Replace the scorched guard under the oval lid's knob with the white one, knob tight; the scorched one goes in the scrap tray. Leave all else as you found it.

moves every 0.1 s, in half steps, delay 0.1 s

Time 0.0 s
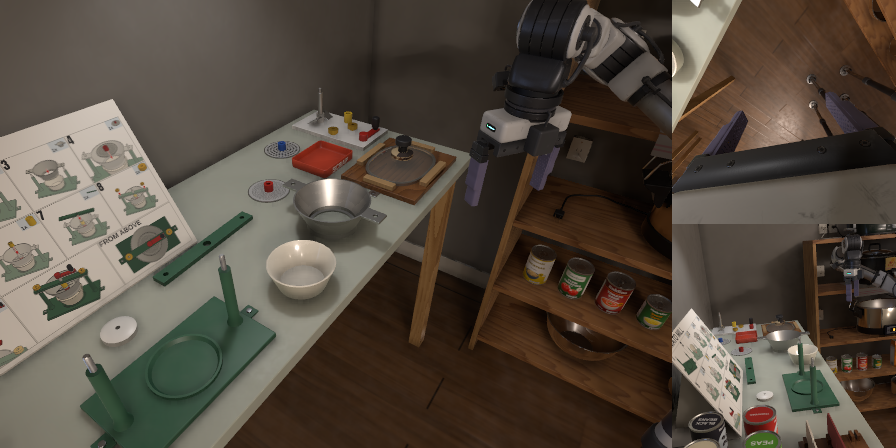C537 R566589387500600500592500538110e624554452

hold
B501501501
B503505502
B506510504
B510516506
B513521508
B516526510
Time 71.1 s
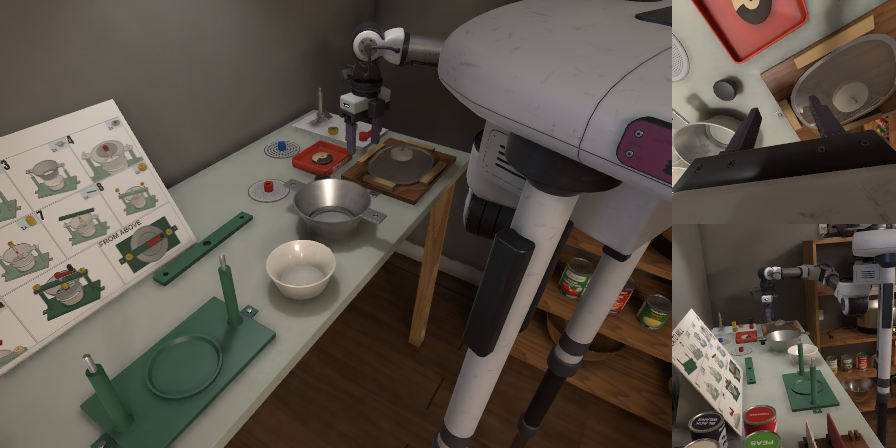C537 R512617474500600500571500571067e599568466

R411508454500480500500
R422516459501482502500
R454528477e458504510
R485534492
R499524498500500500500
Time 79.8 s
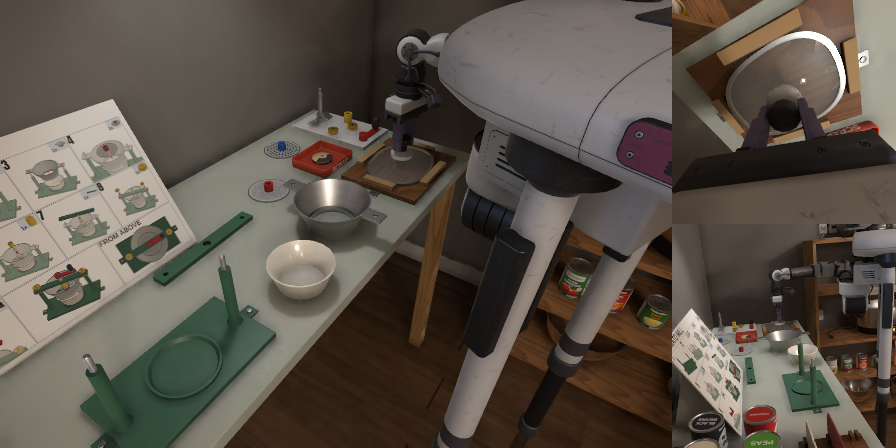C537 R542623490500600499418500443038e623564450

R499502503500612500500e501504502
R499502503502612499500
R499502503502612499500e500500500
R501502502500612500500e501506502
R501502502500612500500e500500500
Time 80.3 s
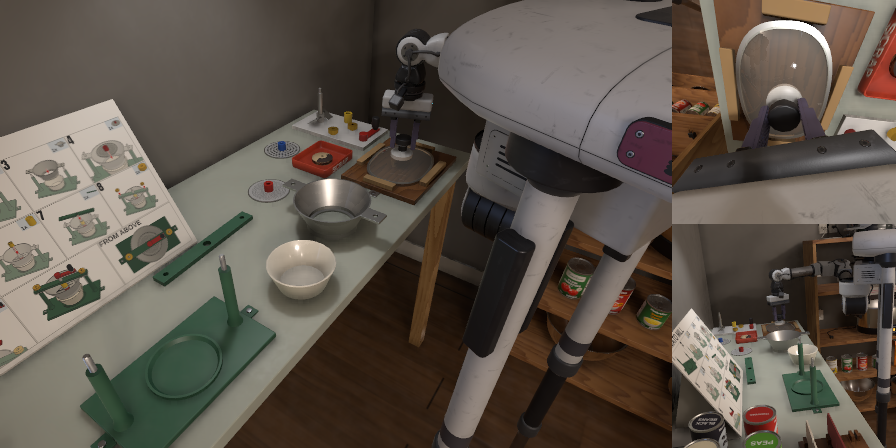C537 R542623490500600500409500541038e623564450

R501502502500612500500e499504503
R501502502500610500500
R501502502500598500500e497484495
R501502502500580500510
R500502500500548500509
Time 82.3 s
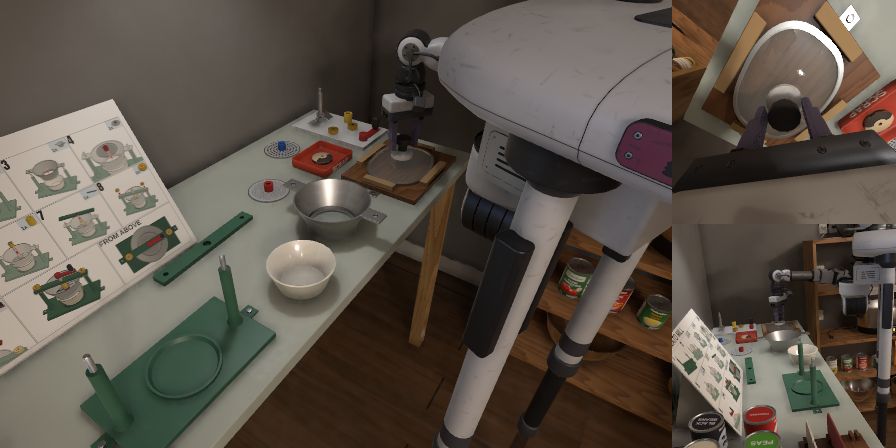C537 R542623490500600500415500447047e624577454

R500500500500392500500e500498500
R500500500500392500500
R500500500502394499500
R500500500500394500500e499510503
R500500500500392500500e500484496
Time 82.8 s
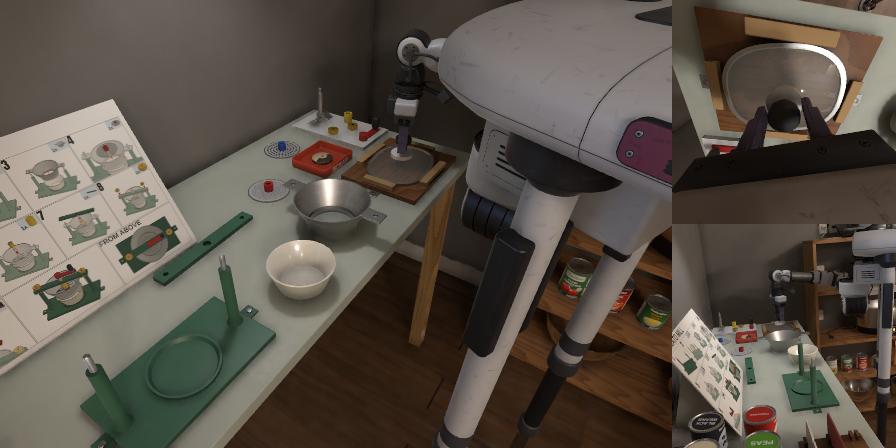C537 R542623490500600500498500400047e624579454

R500500500500392500500
R500500500500392500500
R500500500500392500500e500500500
R500500500500394500500e500482496
R500498500500394500500
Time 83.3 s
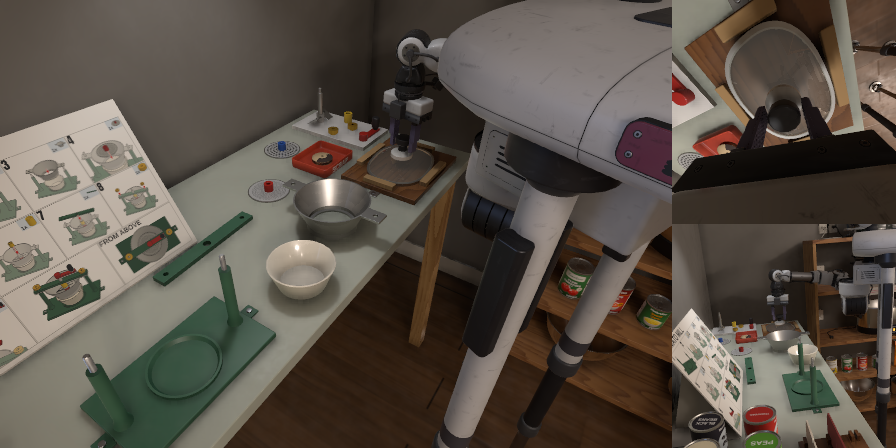C537 R542623490500600500583500444047e624577454

R500500500500392500500
R500500500500392500500e500498500
R500500500500392500500e501488497
R500498500502394499500
R500502500500406500500
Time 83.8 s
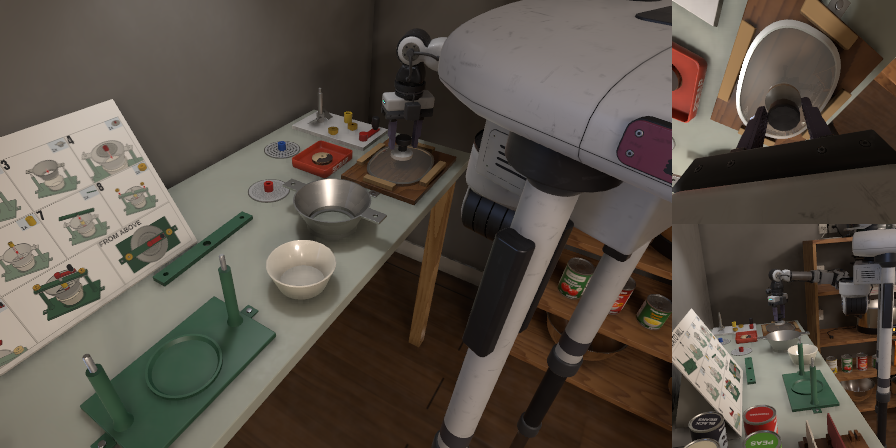C537 R542623490500600500592500538047e624578454

R500500500500424500500
R500500500500454500500
hold
hold
R500500500499500498481
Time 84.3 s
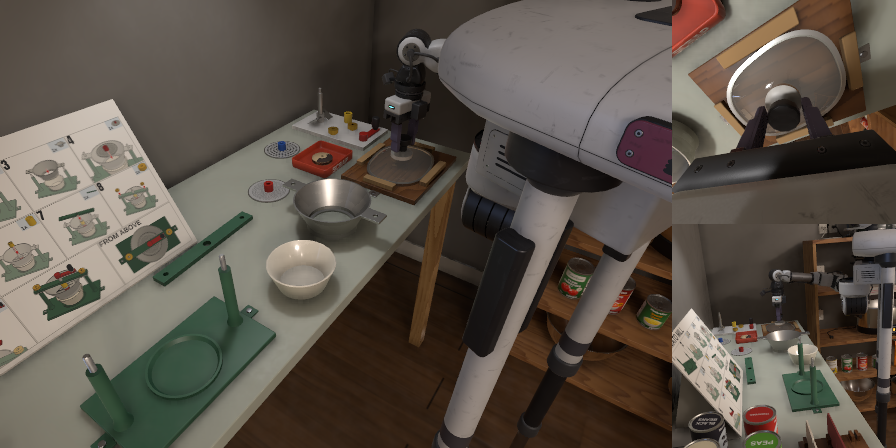C537 R542623490499600500573501569047e624581455

hold
hold
hold
hold
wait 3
R500500500500532500500
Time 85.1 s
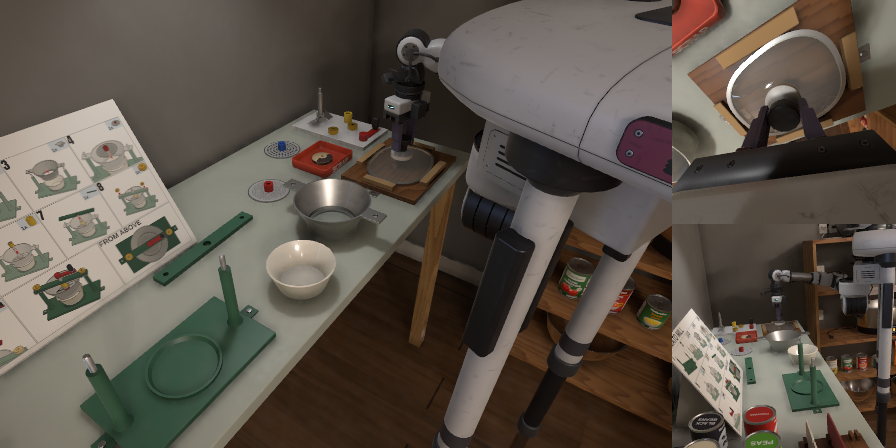C537 R542623490500600499572500569038e624581455

R500500500500564500500
R500500500500588500500
R500500500500600500500
R500500500502606499500
R500500500502608499500
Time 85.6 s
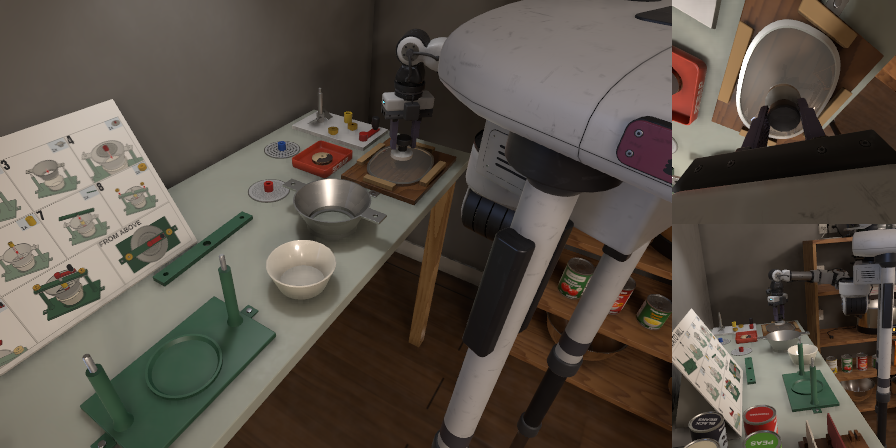C537 R542623490500600500600500497038e624575454

R500500500500608500500
R500500500500606500500
R500500500500606500500
R500500500500608500500
R500500500500608500500
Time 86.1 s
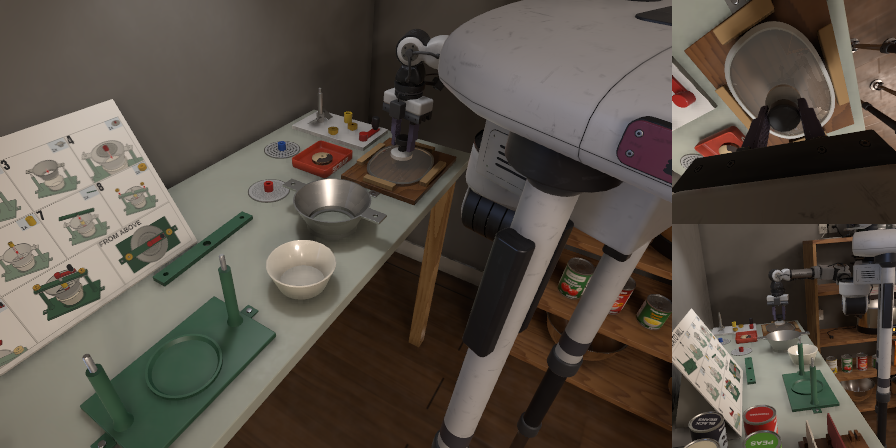C537 R542623490500600500553500415038e624568451

R500500500500608500500
R500500500500606500500e498490496
R500500500500606500500e499496498
R498500501500608500500e499494498
R498502501500608500500e501504502
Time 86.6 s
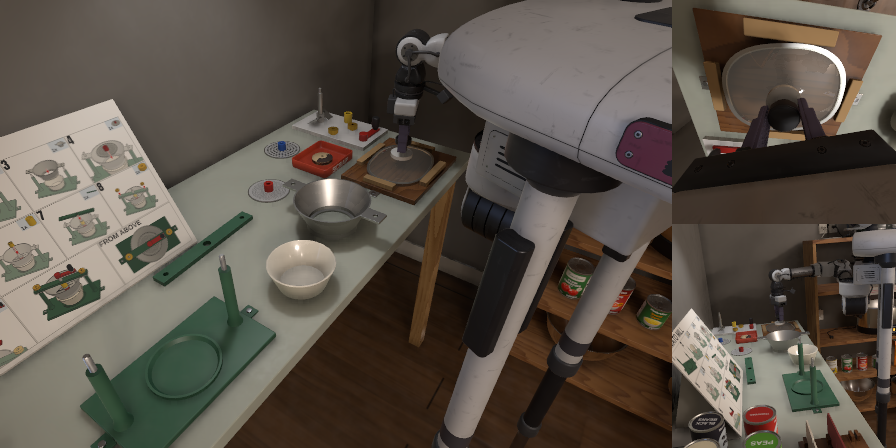C537 R542623490500600500458500409038e623563450

R500502500500608500500
R500502500500606500500e500502500
R500502500500606500500e501506502
R498502501500608500500e501504502
R500502500500608500500e502510504
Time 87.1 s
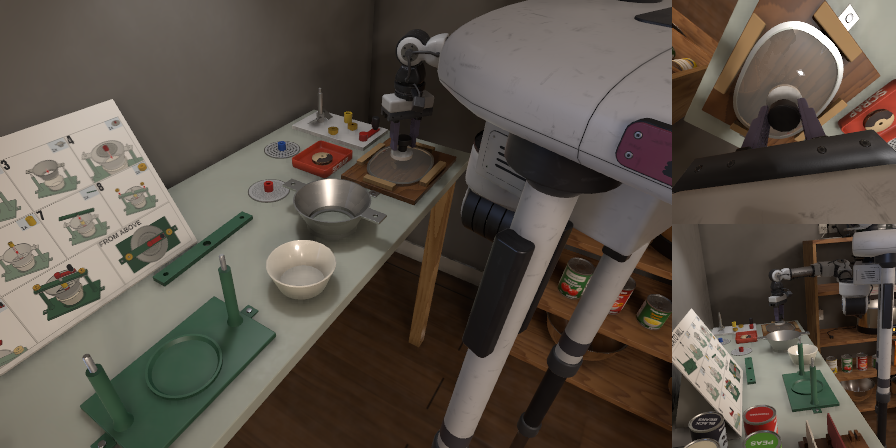C537 R542623490500600500401500485038e623564450

R501502502500608500500
R501502502500608500500e500500500
R500502500500608500500e501506502
R500502500500606500500
R500502500500604500500e501504502
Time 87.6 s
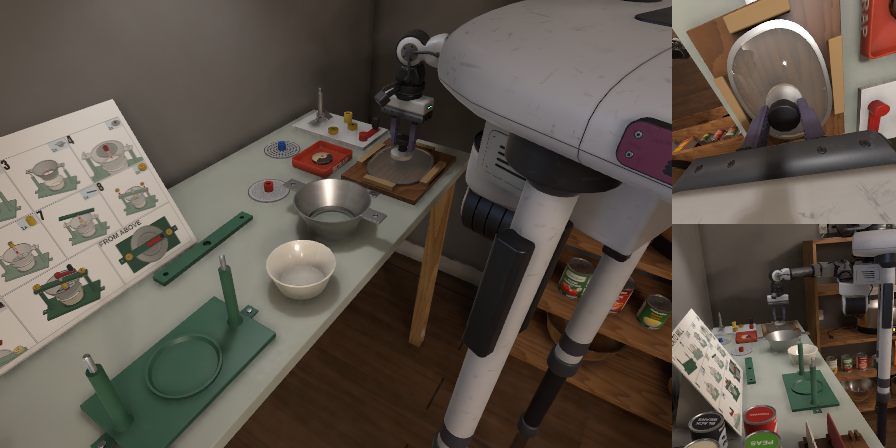C537 R542623490500600500433500574038e623563450

R500502500500594500500e502512504
R500502500500578500510
R500502500500546500509
hold
hold
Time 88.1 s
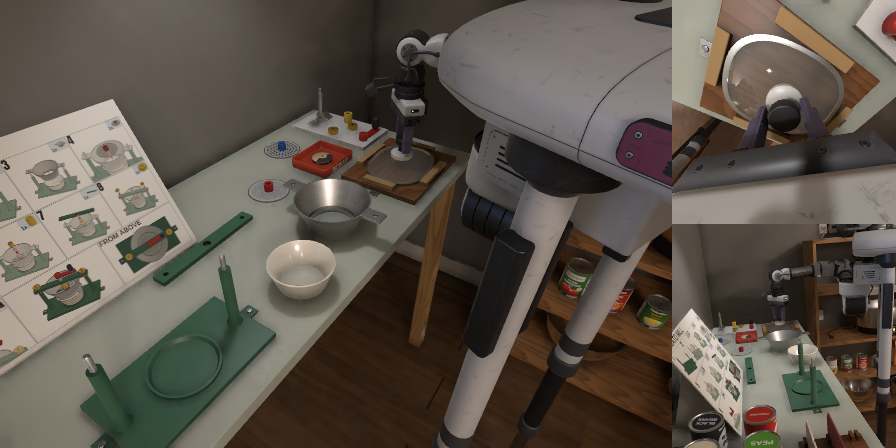C537 R542623490500600499483501598048e623563450

R500498500500494500500
R500498500500470500500
R500500500500440500500
R500500500500414500500
R498500501500400500500
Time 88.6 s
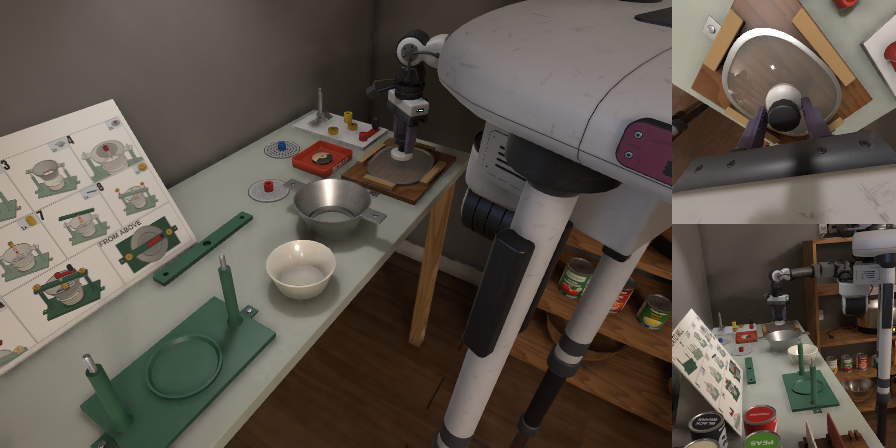C537 R542623490500600499446501584047e624566451

R500500500500394500500
R500502500500392500500
R500500500500392500500e503536510
R500500500500392500500
R500500500500392500500
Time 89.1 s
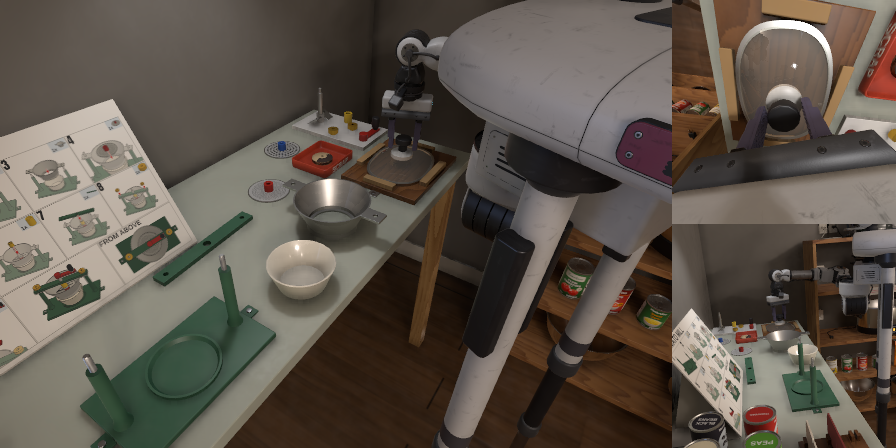C537 R542623490500600499400500501047e624575453

R500500500500394500500
R500500500500394500500
R500500500500392500500e501492497
R500500500500392500500
R500500500500392500500
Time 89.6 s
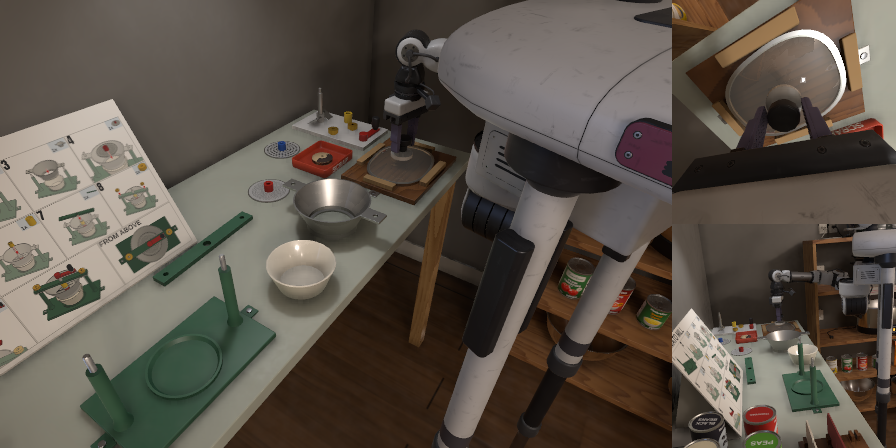C537 R542623490500600500444500417047e624577454

R500502500500392500500e502500499
R501500502500394500500e503488496
R500498500500394500500
R500500500500392500500
R500502500500392500500e501494497
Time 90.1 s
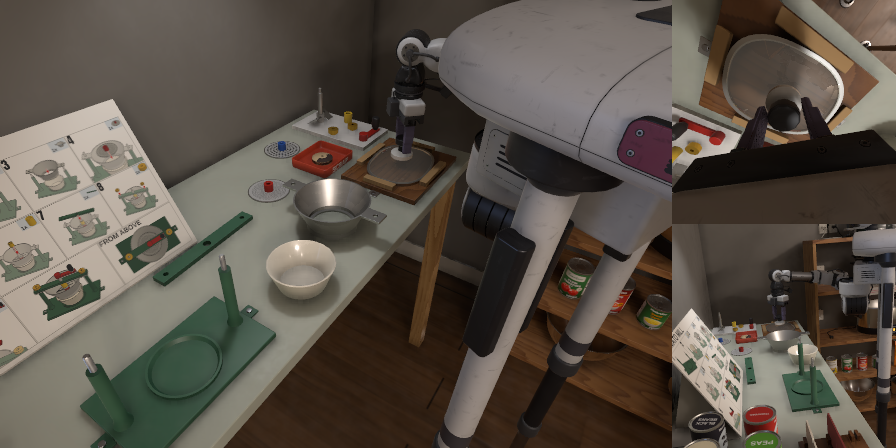C537 R542623490500600500538500408047e624579455

R500500500500392500500e502484495
R500498500500392500500
R500500500500392500500e499510503
R500500500500394500500e501490497
R500500500500394500500
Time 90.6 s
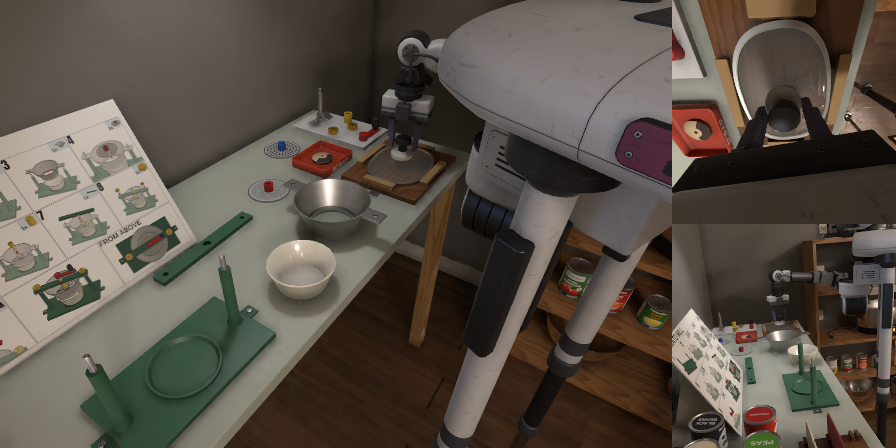C537 R542623490500600500598500482047e624578454

R500500500500392500500
R500502500500394500500
R500500500500406500500
R500500500499422498500
R500500500501454497500
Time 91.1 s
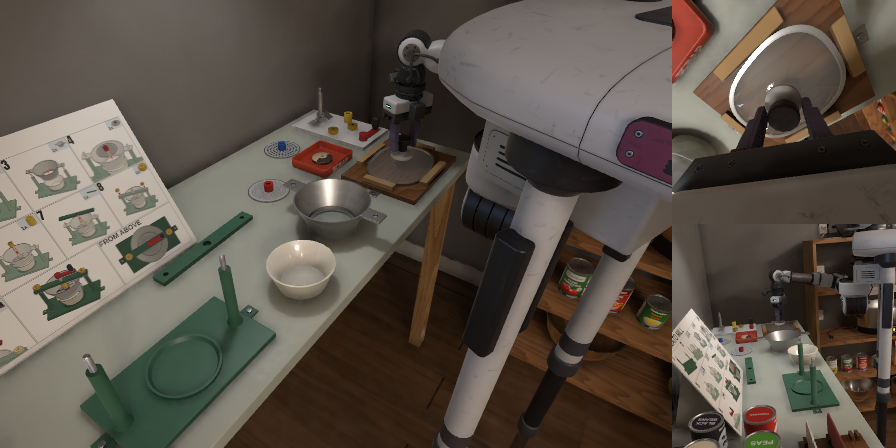C537 R542623490500600500576500565047e624582455

hold
hold
R500500500500500500481
hold
hold
hold
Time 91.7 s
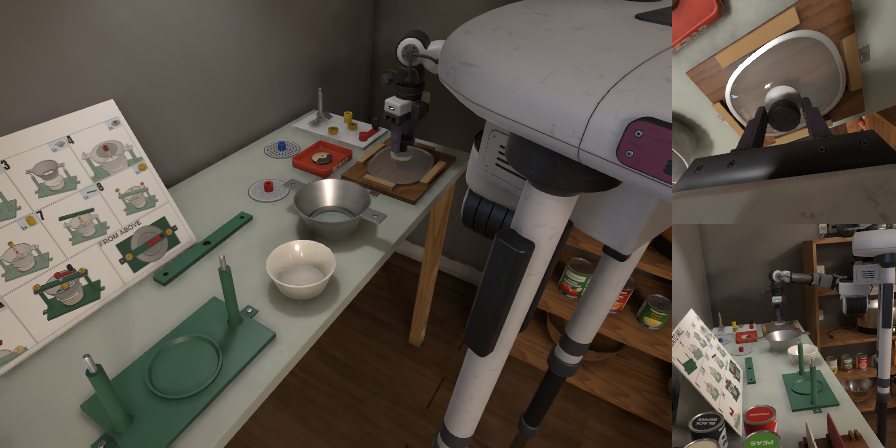C537 R542623490500600500571500570047e624583456

hold
hold
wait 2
R500500500500532500500e505458488
R500500500501564502500e505444484
R500500500501588502500
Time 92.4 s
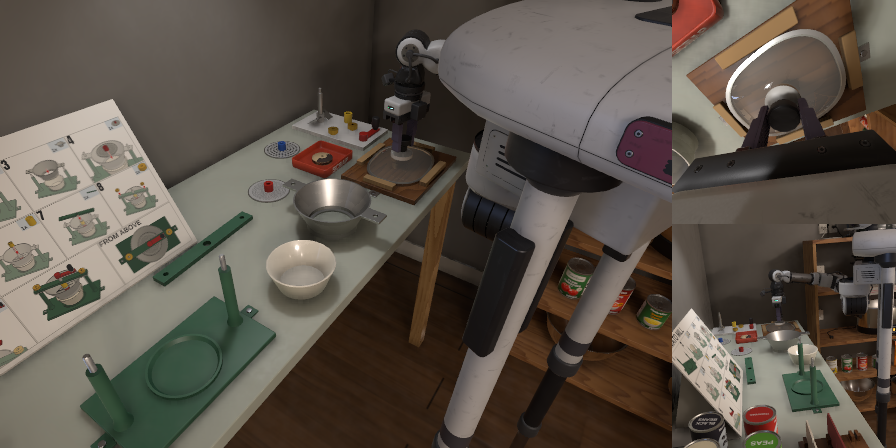C537 R542623490500600500581500558038e624576454

R500500500500600500500
R500500500498606501500
R498500501501608502500
R500500500501608502500e501482493
R500500500501606502500
